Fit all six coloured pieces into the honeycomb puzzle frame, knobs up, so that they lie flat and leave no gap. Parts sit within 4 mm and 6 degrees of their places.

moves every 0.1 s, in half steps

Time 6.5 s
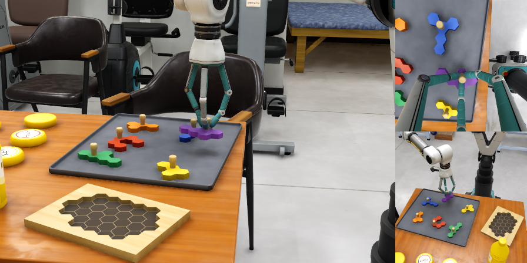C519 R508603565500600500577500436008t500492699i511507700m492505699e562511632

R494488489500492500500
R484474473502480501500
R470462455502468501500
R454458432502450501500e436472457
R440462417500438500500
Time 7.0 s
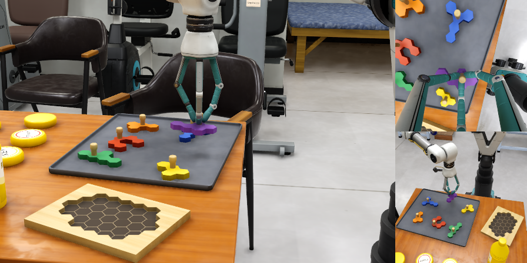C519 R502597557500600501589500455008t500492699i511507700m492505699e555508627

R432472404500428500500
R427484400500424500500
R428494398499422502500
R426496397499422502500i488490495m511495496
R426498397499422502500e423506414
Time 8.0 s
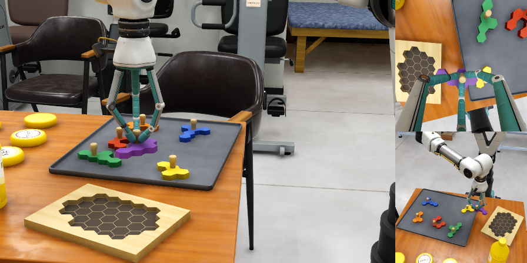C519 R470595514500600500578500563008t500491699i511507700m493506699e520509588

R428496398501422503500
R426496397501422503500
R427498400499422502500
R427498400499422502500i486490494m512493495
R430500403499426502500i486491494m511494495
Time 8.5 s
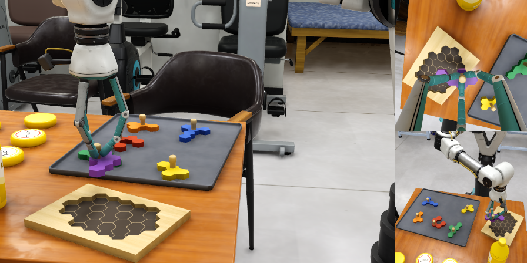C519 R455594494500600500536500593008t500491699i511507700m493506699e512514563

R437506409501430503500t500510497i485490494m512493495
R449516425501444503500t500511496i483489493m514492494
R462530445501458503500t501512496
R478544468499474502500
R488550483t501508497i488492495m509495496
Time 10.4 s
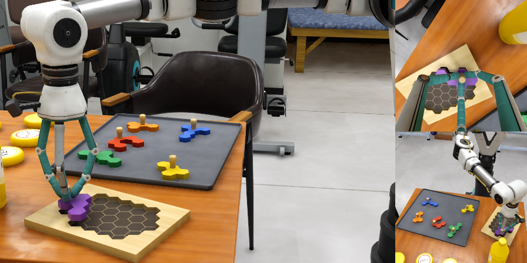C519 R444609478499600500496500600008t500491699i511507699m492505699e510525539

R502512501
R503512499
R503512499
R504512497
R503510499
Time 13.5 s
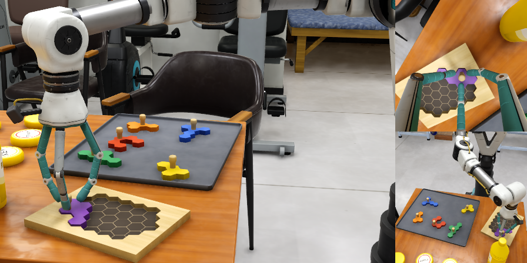C519 R444611479499600500498500600030t500479700i519511700m482510699e510526539

R507430523502506501500
R513438552500512500500
R519456591500518500500
R527474623498524499500e510470630
R531488647501528498500e520478642
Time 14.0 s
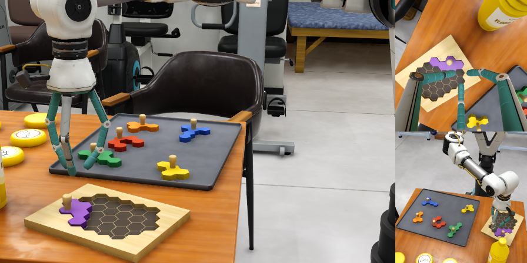C519 R446599492498600500507500600030t500479700i519511700m482510699e510518556

R532494658501532498500e530484644
R533496661501534498500e540492642
R532498663501534498500e548492635
R533498661501534498500
R533496661501532498500
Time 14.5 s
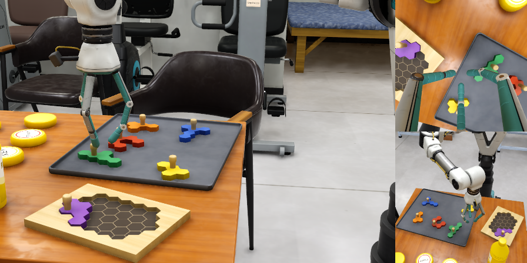C519 R452599524499600500529500596030t500479700i519511700m482510699e519514587

R533496661501532498500
R533496661500534500500
R535498662500534500500
R535498662500534500500
R533502661501532498500
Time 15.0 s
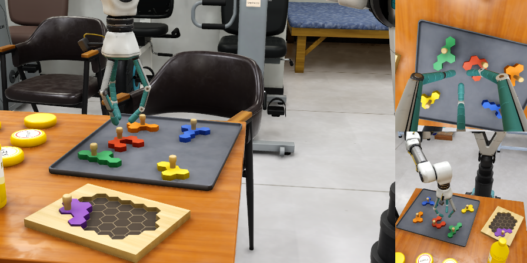C519 R459599559499600500552501586030t500479700i519511700m482510699e535515611

R531504660501532498500e572502569
R532510658501532498500
R531512647501530498500
R527514627501526498500
R520512595502520501500
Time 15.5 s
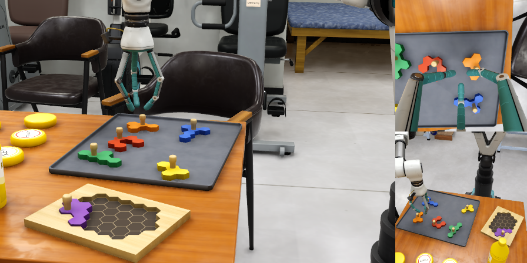C519 R465601596500600500572500570030t500479700i519511700m482510699e549516625

R512506559502514501500
R509502528
hold
R502498501
hold
hold
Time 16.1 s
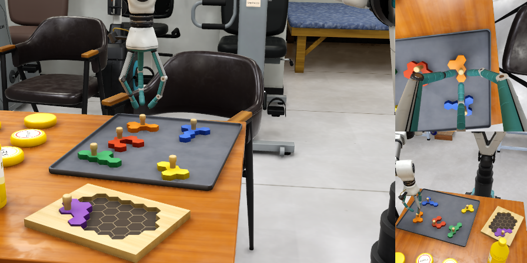C519 R467602605500600500576500565030t500479700i519511700m482510699e553517627

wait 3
R502496496
hold
hold
R500500496
R500506496
R500522496
R501536498498500499500
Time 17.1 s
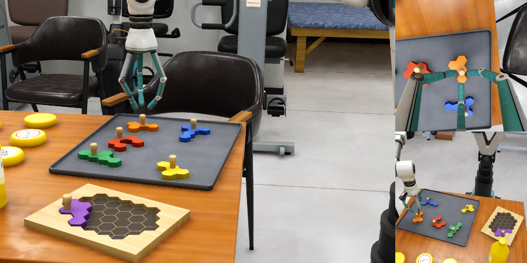C519 R466604604500600500576500565030t500479700i519511700m482510699e552517627

R503546499
R501548498
R502536496
R502522496
hold
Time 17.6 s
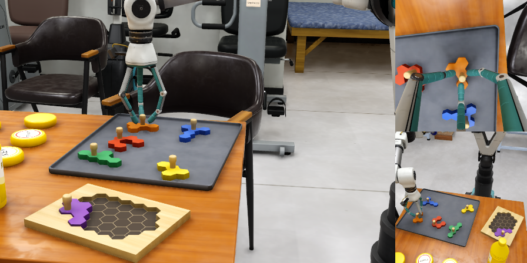C519 R467613604500600499576500565030t500479700i519511700m482510699e551522626

hold
R501498498
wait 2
Rt500505500i495497500m504498500
hold
Rt500505500i495497500m504498500
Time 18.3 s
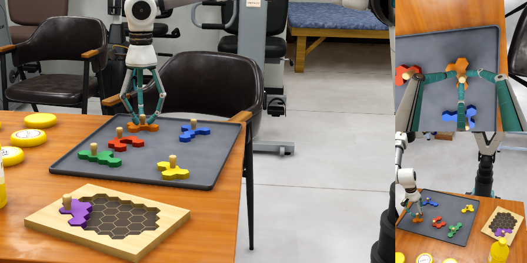C519 R466614604500600499576500565022t500483700i515509700m485509699e551522626

Rt500505500i495497500m504498500
Rt500505500i495497500m504498500
Rt500505500i495497500m504498500
Rt500505500i495497500m504498500
Rt500501500i499499500m504497500
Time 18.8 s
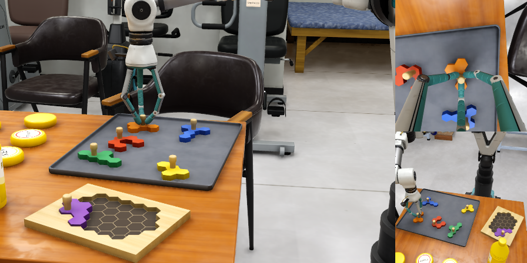C519 R466613604500600499576500565010t500489700i509506701m489507700e551522626

Rt500504498i494497497m504497498
Rt500508496i488493494m510494495
Rt500512495i485491493m513493494
Rt500509497i489493495m511494496
R504492497t500508498
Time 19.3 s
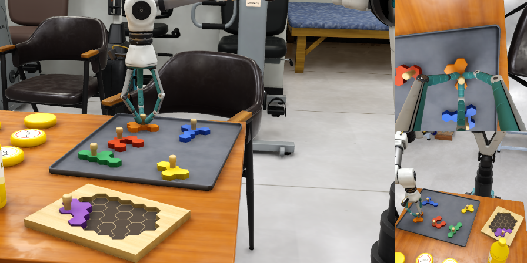C519 R466614604500600499576500565008t500490699i508505699m490506699e551522626

R503484499
R503468499
R501448498
R502442496
R502450496
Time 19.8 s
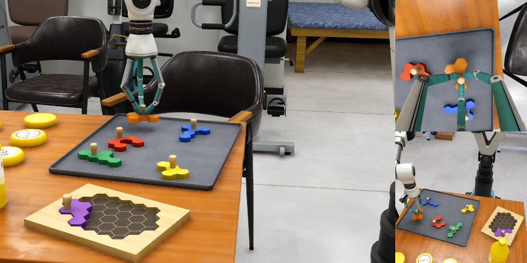C519 R466606604500600499576500565008t500490699i508505699m490506699e552519627

R502468496
R503484499
hold
hold
hold
R502492492500502500500
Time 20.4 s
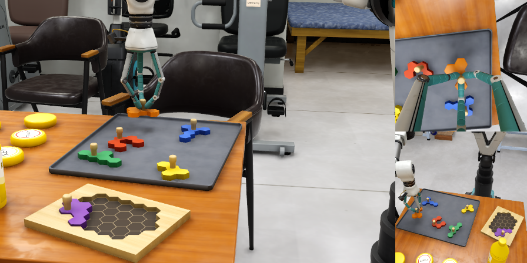C519 R467603604500600499576500565008t500490699i508505699m490506699e552518627

R500488485500504500500
R498474462502510501500e486488491
R495464434502518501500e481478484
R492456399500528500500
R488458373500538500500
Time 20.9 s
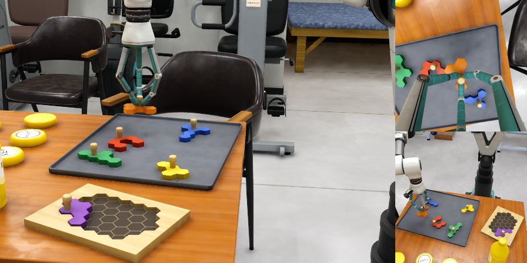C519 R465597592500600500583500555008t500490699i508505699m490506699e550514625

R488472355500544500500
R486484346500546500500
R485492343500546500500e431488435
R488494342498548499500
R488496342500548500500
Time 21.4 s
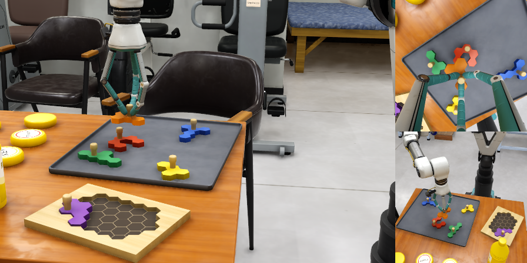C519 R462595559500600500597500524008t500490699i508505699m490506699e536511612

R488496342500548500500
R486498341500548500500
R485498343497548501500
R487498344497548501500
R487498344499546502500e443500390
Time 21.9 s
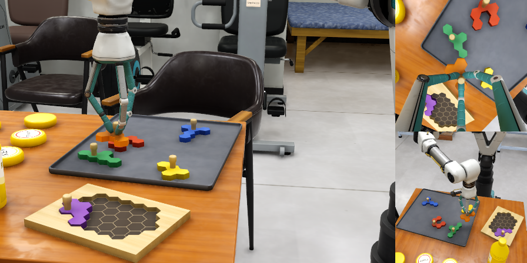C519 R459595526500600499599500488008t500490699i508505699m490506699e522510592

R487498344500546500500e448498381
R487500344499546502500
R487502353499544502500
R489508367499540502500i489494496
R494520395500532500500
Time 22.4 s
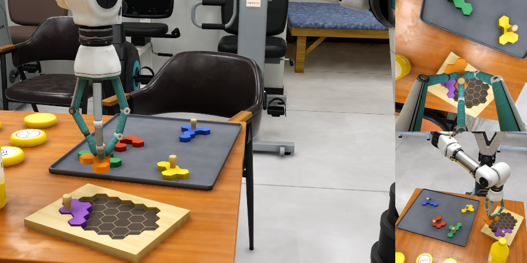C519 R456596494500600500590500457008t500490699i508505699m490506699e513510566

R495534425500524500500
R498544457
R499550479499506502500
R503548493
R503540499
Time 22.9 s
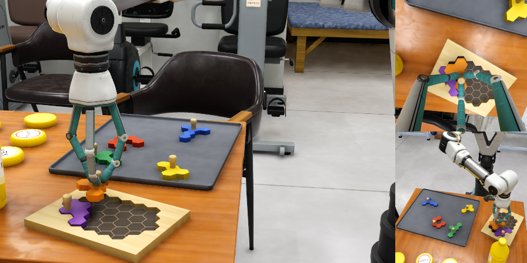C519 R456606487500600500587500450008t500490699i508505699m490506699e511516556

R502526501
R500514500
R501504498
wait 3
R501498498
R501500498
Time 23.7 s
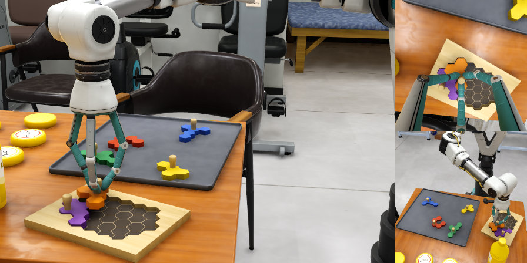C519 R456609487500600499587500450008t500490699i508505699m490506699e510518556

R501502498
R501506498
R501510498
R503512499
R503512499
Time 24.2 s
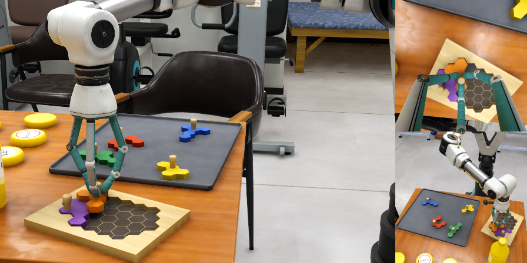C519 R456611487500600499587500450008t500490699i508505699m490506699e510519556

R503512499
R501512498
R502510496
R502506496
hold
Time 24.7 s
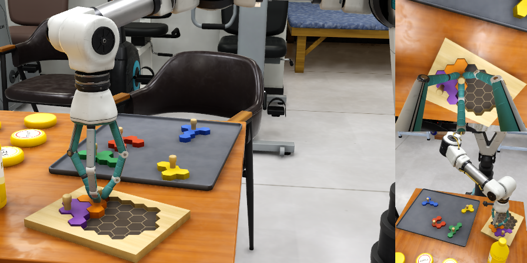C519 R456613487500600499587500450008t500490699i509505699m490506699e510521556

R503500499
hold
hold
Rm512494495
hold
R502500501
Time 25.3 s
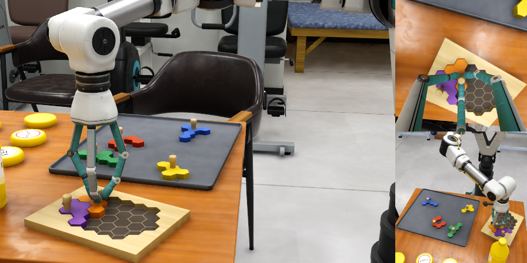C519 R456613487500600499587500450008t500490699i509505699m490506699e510521556

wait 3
Rt500504499i494497498m506496498
Rt500499500i500500501m500500501
Ri501500500m499500500
Rt500498500i502501500m499501500
Rt500498500i502501499m499501499
Rt500497500i502501500m498501500
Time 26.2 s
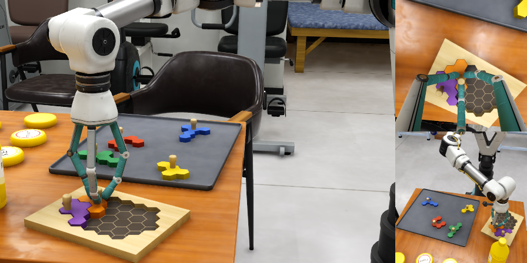C519 R456614487500600499587500450014t500488699i511507699m488508699e510521556

Rt500492500i508504500m492504500
Rt500492500
Rm496502500
hold
R501496498
R501490498
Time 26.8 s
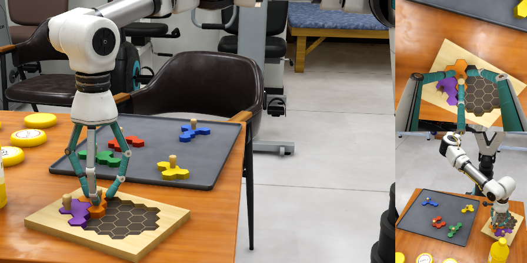C519 R456614487500600499587500450030t500479699i518511700m481511699e510521556

R501478498
R502460496
R500444504
R499434517
R495438544
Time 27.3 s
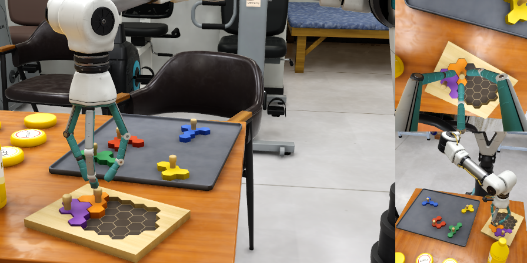C519 R455604489499600499587500450030t500479699i518511700m482511699e511517558

R488452574
R481470606
R475484630
R474496645503498499500
R474502651
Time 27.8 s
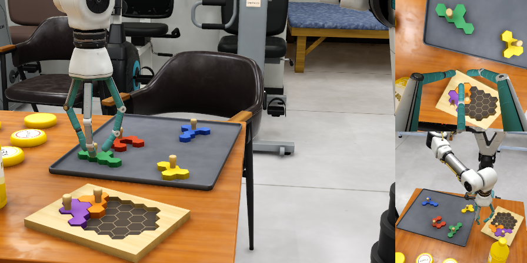C519 R450599514500600500587500451030t500479699i518511700m482511699e514513574

R474508651
R473512648e527510570
R475514634
R479512612
R486508577
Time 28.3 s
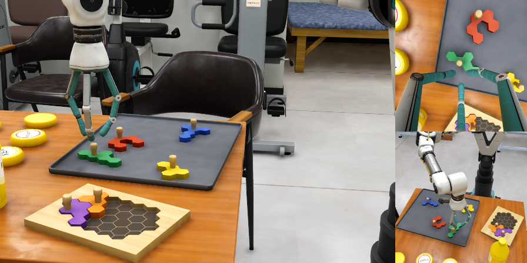C519 R445602541500600500587500451030t500479699i518511700m482511699e520515589

R493504548
R497500521
R499498506
hold
hold
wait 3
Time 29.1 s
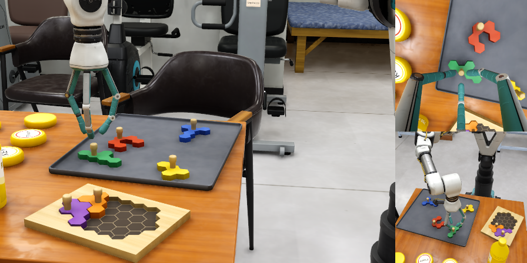C519 R443603548500600500587500451030t500479699i518511700m482511699e521516591

R502496496
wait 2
R504500497
R504508497
R504522497
R503536499498500499500
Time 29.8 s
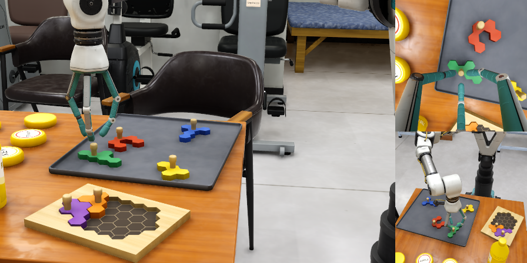C519 R444605548500600500587500451030t500479699i518511700m482511699e521516591

R501546498
R503548499
R502536496
R502522496
hold
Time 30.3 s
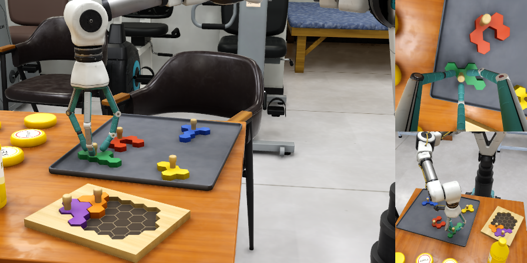C519 R444613547500600499587499451030t500479699i518511700m482511699e520521590

R503502499
hold
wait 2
Rt500503500i497498500m502499500
Rt500505500i495497500m504497500
hold
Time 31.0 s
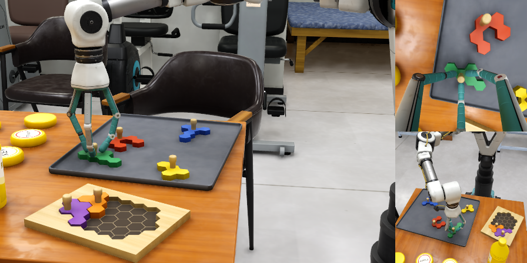C519 R444614548500600500587499451022t500483699i515508700m484509699e520522590

Rt500505500i495497500m504498500
Rt500505500i495497500m504498500
Rt500505500i495497500m504498500
Rt500505500i495497500m504498500
Rt500499500i500500499m504498500
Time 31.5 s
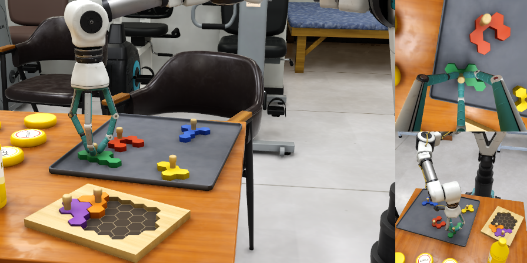C519 R444613548500600500587500451011t500489700i510506700m490506700e520522590

Rt500499500m504498500
Rt500504499i494496498m503498499
Rt500510497i488493496m508495496
Rt500511496i486492495m510494495
R501496498m511494495
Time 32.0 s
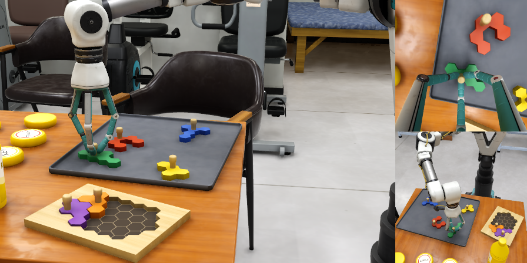C519 R444614548500600500587499451008t500490699i509506700m491505699e520522590

R501490498t500509497
R501478498
R504458497
R504442497
R504444497
